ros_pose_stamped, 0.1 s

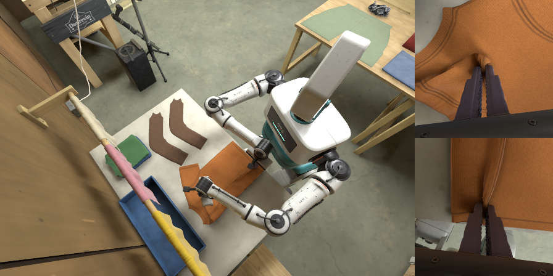R 233 36 20, 0 0 -100, 32 -95 0, 7. L 537 93 22, 0 0 -100, -23 -97 0, 7. Base. Camera 566 283 1152, -12 -40 -91, -93 37 -4
right_pose: {position: {x: 0.2329, y: 0.0363, z: 0.0204}, orientation: {x: -0.987, y: -0.162, z: 0.001, w: 0.001}}
right_gripper: {position: 0.0069}
left_pose: {position: {x: 0.5373, y: 0.0933, z: 0.0218}, orientation: {x: -0.993, y: 0.115, z: 0.000, w: 0.002}}
left_gripper: {position: 0.0072}
base: {forward: 0.0000, left: 0.0000, turn_left: 0.000}

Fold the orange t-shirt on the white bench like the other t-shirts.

right_pose: {position: {x: 0.2341, y: 0.0324, z: 0.0204}, orientation: {x: -0.987, y: -0.161, z: 0.001, w: 0.001}}
right_gripper: {position: 0.0204}
left_pose: {position: {x: 0.5364, y: 0.0892, z: 0.0218}, orientation: {x: -0.993, y: 0.115, z: 0.000, w: 0.002}}
left_gripper: {position: 0.0225}
base: {forward: 0.0000, left: 0.0001, turn_left: 0.000}
